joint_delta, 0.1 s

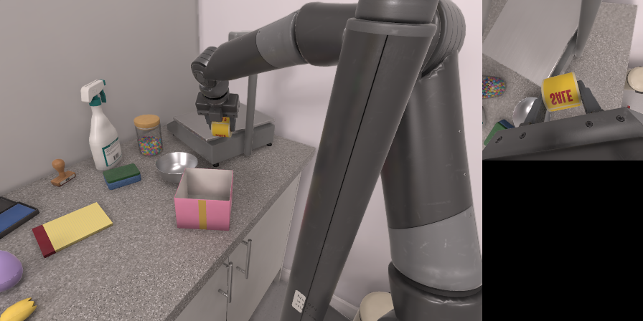R joints -70 21 14 90 -35 54 65, 237 624 1076, 42 26 -87, 56 -83 3, 56. Camera -284 91 1414, 64 56 -52, 67 -74 5

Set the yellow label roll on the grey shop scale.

R449553477412474571600490
